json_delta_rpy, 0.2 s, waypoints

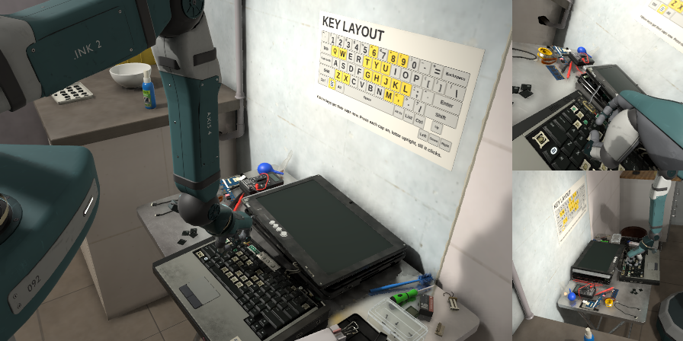R 299 417 50, -8 9 -99, 66 75 1, 5, tips 18 31 107, 18 60 108, 7 43 68. Base. Camera 387 -313 695, -4 86 -51, 100 5 0

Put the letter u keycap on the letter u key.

{"arm": {"position": {"x": 53.5, "y": -63.0, "z": -11.8}, "rotation": {"roll": 0.1, "pitch": 0.1, "yaw": -9.8}, "grip": 0.03, "thumb": {"thumb_x": -0.1, "thumb_y": 1.6, "thumb_z": -1.0}, "index": {"index_x": 0.7, "index_y": -2.0, "index_z": -0.5}, "middle": {"middle_x": 0.0, "middle_y": 0.0, "middle_z": -0.1}}}
